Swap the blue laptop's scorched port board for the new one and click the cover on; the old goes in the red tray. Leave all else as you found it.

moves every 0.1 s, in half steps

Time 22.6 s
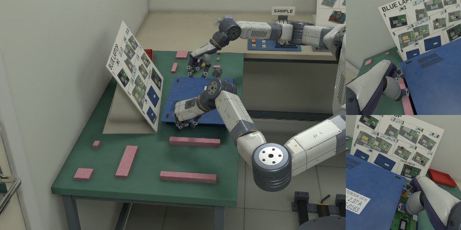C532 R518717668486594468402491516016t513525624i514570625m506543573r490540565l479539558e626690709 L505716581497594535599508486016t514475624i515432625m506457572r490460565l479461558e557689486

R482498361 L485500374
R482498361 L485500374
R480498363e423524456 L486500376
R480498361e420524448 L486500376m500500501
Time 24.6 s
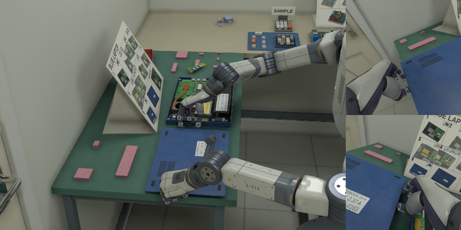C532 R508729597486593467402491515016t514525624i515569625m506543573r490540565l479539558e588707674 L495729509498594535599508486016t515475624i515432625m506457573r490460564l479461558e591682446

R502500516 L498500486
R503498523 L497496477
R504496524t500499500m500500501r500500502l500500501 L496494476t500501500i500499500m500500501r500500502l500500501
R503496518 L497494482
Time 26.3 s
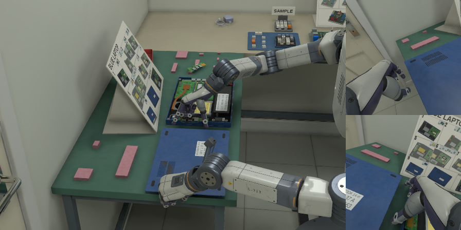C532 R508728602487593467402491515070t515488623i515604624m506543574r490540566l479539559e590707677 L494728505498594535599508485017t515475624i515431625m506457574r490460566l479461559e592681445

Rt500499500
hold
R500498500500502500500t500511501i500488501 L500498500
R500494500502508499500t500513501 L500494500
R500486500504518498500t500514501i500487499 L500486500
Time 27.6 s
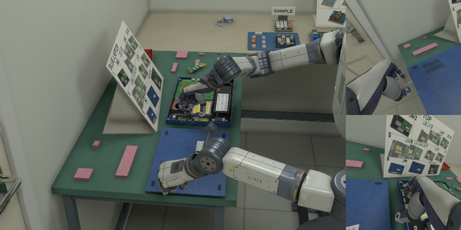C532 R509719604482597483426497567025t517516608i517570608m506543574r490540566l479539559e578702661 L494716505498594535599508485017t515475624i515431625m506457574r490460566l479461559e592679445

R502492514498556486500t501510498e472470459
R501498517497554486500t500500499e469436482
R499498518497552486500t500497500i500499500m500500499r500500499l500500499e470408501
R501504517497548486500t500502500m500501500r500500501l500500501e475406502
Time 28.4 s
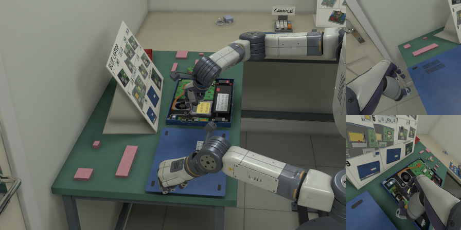C532 R509720609491599490482508598015t517525607i518567608m506544574r490540567l478539560e569678654 L494715505498594535599508485017t515475624i515431625m506457574r490460566l479461559e592679445

R498522505505530485500t500500499m500500499e486466460
R496524502507528484500t500501500e488474455
R497526499507526484500m500500499r500500499e488480451 L500500500
R499528498507524484500l501500499e489490448
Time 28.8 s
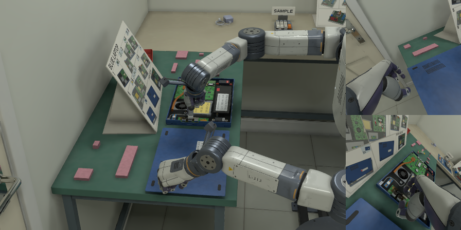C532 R509725610499600495502505600015t517525606i518567608m506544573r490540565l478539559e566673646 L494716505498594535599508485017t515475624i515431625m506457574r490460566l479461559e592679445

R498528501507524484500t500502501m500500501r500500501l501500501e494492448
R498522501506520489500r500500501e494496455
R498512501t500501500l500500501e495496472
hold
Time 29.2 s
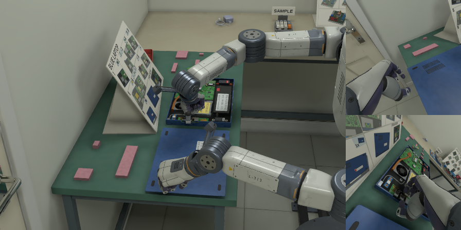C532 R509729610507600499515500599013t517527607i518567608m506544574r490540566l479539560e565672637 L494716505498594535599508485017t515475624i515431625m506457574r490460566l479461559e592679445

R500500500
hold
hold
R503508501
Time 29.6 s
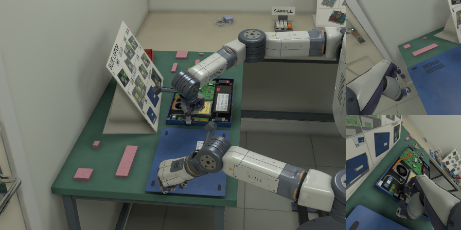C532 R509729610507600498515501599013t517527606i518567608m506544574r490540566l479539560e565671637 L494715505498594535599508485017t515475624i515431625m506457574r490460566l479461559e592679445

R503514501501500497500e501496497
R503516501e500496494
R500512500e500496494
R500508500e499500498
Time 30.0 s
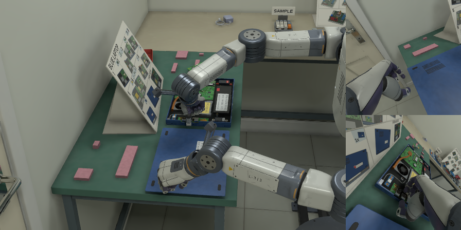C532 R509731610508600499515500599013t517527606i518567608m506544574r490540566l479539560e565671637 L494716505498594535599508485017t515475624i515431625m506457574r490460566l479461559e592678445

Re501498502 Le500498500
Ri499501500
Rt501505500i500496500
hold
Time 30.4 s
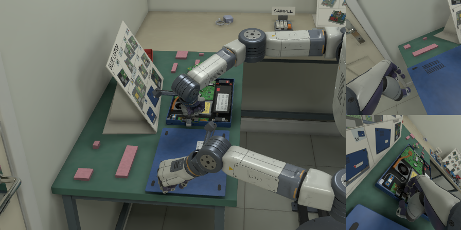C532 R509732610508600499515500599013t517527606i517566607m506544574r490540566l479539560e565671637 L494715505498594535599508485017t515475624i515431625m506457574r490460566l479461559e592678445

Rt501500500
Rt500499500i501496501
Ri501496501
Ri500496501
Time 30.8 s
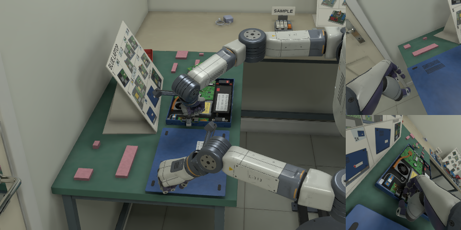C532 R509732610508600499515500599011t518527607i518561607m506544574r490540566l479539560e565671637 L494716505498594535599508485017t515475624i515431625m506457574r490460566l479461559e592678445

Ri500496501
Rt500503499i500499500
Rt500506498i500497498m500500498r500500498l500500498
Rt501509496i501495496m500500497r500500497l501500497
Rt501509496i502492496m500500497r500500497
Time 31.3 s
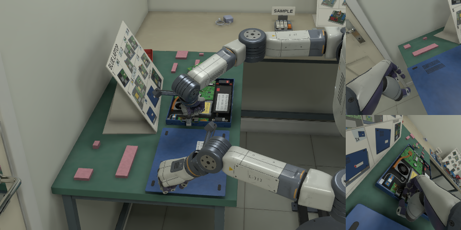C532 R509731610507600499515500599009t517529607i518561608m507544572r490540564l479539558e565671637 L494716505498594535599508485017t515475624i515431625m506457574r490460566l479461559e592678445

R501504502500500500500m500500497r500500497l501501497
Rt500507496m500500497r500500497
Rm500500497r500500497l500500498
Rm500500497r500500497l500500498
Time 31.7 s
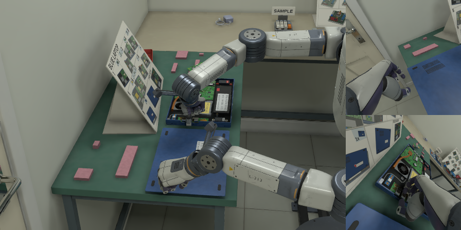C532 R510731610507600499515500599008t518529607i519561608m507544569r490540561l479540555e565671637 L494715505498594535599508485017t515475624i515431625m506457574r490460566l479461559e592678445

Rm500500497l500500498
Rm500500497r500501497l500501498
Rm500500497l500501498
Rm500500497
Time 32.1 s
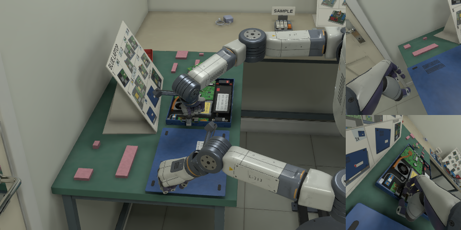C532 R510731610507600499515500599008t518529607i519561608m507544565r490541558l479540552e565671637 L494715505498594535599508485017t515475624i515431625m506457574r490460566l479461559e592678445

Rm500501498r499501499l500501499
Rl500501499
Rr500501499
Rr500502499
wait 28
R499500503
R499498503e500488500
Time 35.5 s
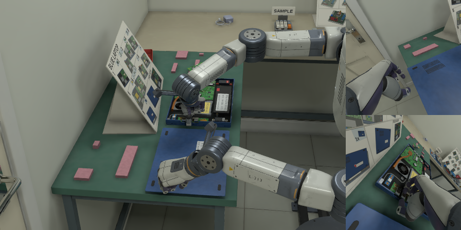C532 R510731610507600499515500599009t518529607i519561608m507545563r490543556l478542551e565671637 L494715505498594535599508485017t515475624i515431625m506457574r490460566l479461559e592678445

R499496503e501484502
R499492503e500484500
R499488503e500486500 Le500498500
R499482503e499482498
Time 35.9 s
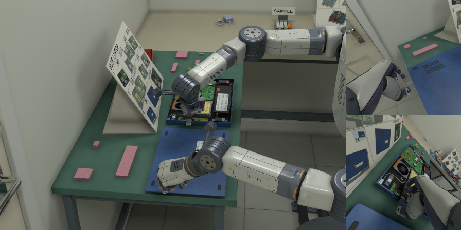C532 R509731610508600499515500599009t518529608i519560608m507545563r490543556l478542551e565668636 L494715505498594535599508485017t515475624i515431625m506457574r490460566l479461559e592678445

R499470503t499508494e503472503
R501460497t501506497i501491496e502462499
R501452497t501505499i500496499e501462497
R499448498t500499504i499500504m500499511r500497510l501497509e503460497
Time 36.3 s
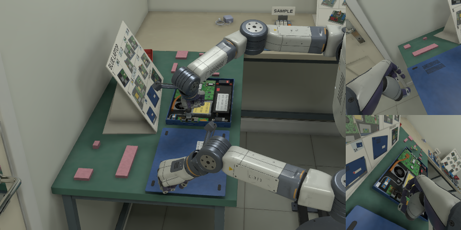C532 R509724610507600499515500599000t518538603i520550604m507545563r490543556l478542551e565662636 L494715505498594535599508485017t515475624i515431625m506457574r490460566l479461559e592678445

R500464500t499500504i499501504e504472498
Rt499502502
Rt500505500
Rt500505500i500499500
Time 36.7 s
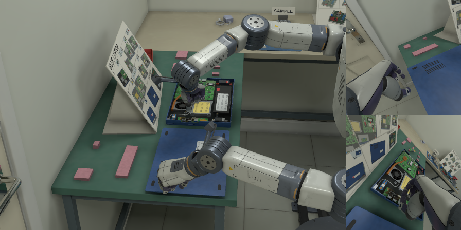C532 R509719610507600499515500599000t517538606i519552608m507544573r490540566l479538560e566658636 L494716505498594535599508485017t515475624i515431625m506457574r490460566l479461559e592678445

Rt500502498i500497498l500501500
R500504500t500500499i500498499
R498512501t500495500i499505499
R498520501t500489500i498513500
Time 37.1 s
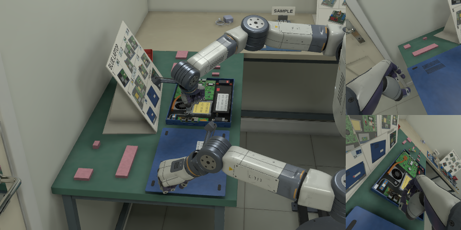C532 R509721610507600499515500599000t517538606i519554607m507544574r490540566l479539560e566659636 L494715505498594535599508485017t515475624i515431625m506457574r490460566l479461559e592678445

R498526501t500488501i498515500
R500528500501500502500t500491501
R500528500t500496500
R500528500i500501500
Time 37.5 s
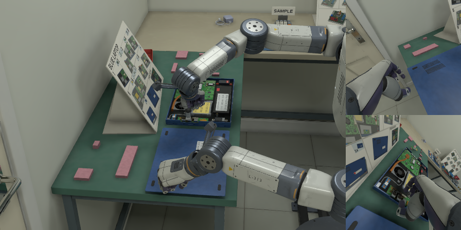C532 R509725610507600499515500599013t517527607i517567608m507544574r490540566l479539560e565662636 L494716505498594535599508485017t515475624i515431625m506457574r490460566l479461559e592678445

R500526500
R500524500
R500520500e499524503
R500516500
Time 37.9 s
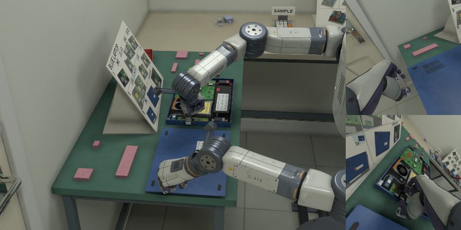C532 R509730610507600499515500599014t517527606i517567608m507544574r490540566l479539560e565665636 L494716505498594535599508485017t515475624i515431625m506457574r490460566l479461559e592678445

R500514500
R498508501
hold
hold
Rt500505500i500495500
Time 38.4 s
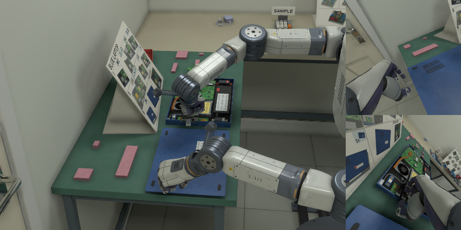C532 R509731611507600499515500599013t517527606i517567607m507544574r490540566l479539560e565667636 L494715505498594535599508485017t515475624i515431625m506457574r490460566l479461559e592678445

hold
hold
Ri500495500
R500502500
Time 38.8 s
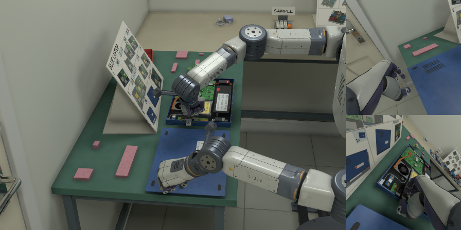C532 R509731610507600499515500599007t517531606i518562608m507544574r490540566l479539560e565667636 L494716505498594535599508485017t515475624i515431625m506457574r490460566l479461559e592678445

Rt500498500i500495500
Rt500499499i500499499
Rt501503498i501497498m500500498r500500498l500500498
Rt501507498i501495497m500500497r500500497
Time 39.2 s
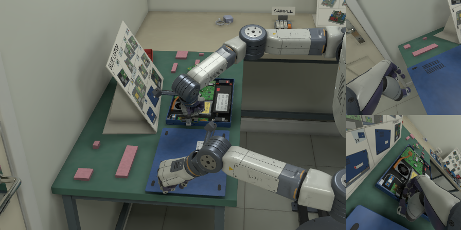C532 R509732611507600499515500599006t517531605i518560607m507544573r490540566l479539559e565667636 L494716505498594535599508485017t515475624i515431625m506457574r490460566l479461559e592678445

Rt501507498i501494497m500500497r500500497l501500497
Rt500507498i501492497m500500497r500500497
Rt501507497m500500497r500500497l501501498
Ri502491496m500500497r500500497l500500498
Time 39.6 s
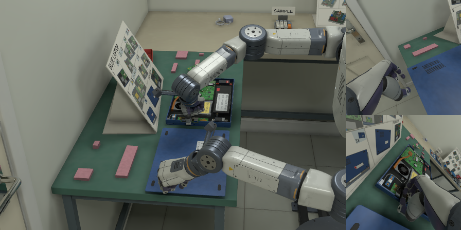C532 R509731611507600499515500599003t518533606i518560608m507544569r490540562l479540556e565667636 L494715505498594535599508485017t515475624i515431625m506457574r490460566l479461559e592678445

Rm500500497r500500497l500500498
Rm500500497l500500498
Rm500500497r500501497l500501498
hold
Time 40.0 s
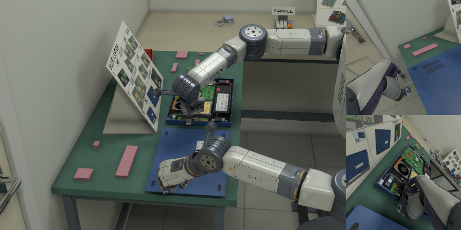C532 R509731611507600499515500599003t518534606i519559608m507544565r490540558l479540553e565667636 L494715505498594535599508485017t515475624i515431625m506457574r490460566l479461559e592678445

Rm500501497l500501498
R500500500
R500498500r500501499
R499496498
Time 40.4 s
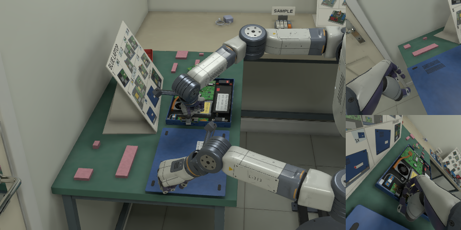C532 R509731611507600499515500599004t518534606i519559608m507545563r490541557l478541552e565667636 L494716505498594535599508485017t515475624i515431625m506457574r490460566l479461559e592678445

R499494498
R499494498r499501499l500501499
R500492500
R500490500
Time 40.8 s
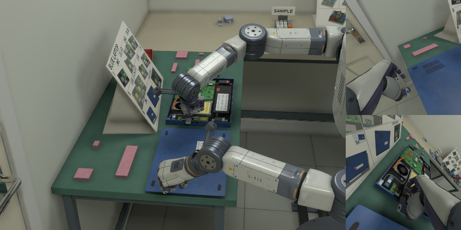C532 R509730610507600499515500599003t518534606i519559608m507545563r490542556l478542551e565667636 L494716505498594535599508485017t515475624i515431625m506457574r490460566l479461559e592678445

R500486500
R500478500
R500466500
R500454500e503466501
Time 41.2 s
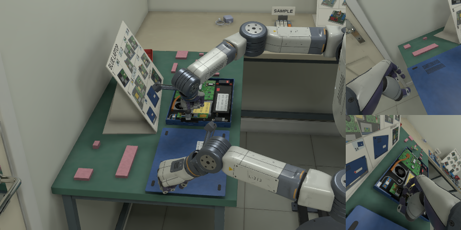C532 R509726610507600499515500599003t518534606i519559608m507545563r490542556l478542551e565665636 L494716505498594535599508485017t515475624i515431625m506457574r490460566l479461559e592678445

R500448500e504456498
R500464500e502464495
R500484500
hold
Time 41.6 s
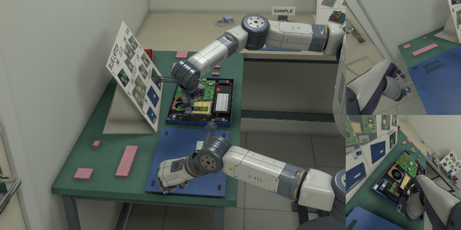C532 R509719610507600499515500599003t518534606i519559608m507545563r490542556l478542551e566658636 L494716505498594535599508485017t515475624i515431625m506457574r490460566l479461559e592678445

hold
hold
B500496503
B500486513
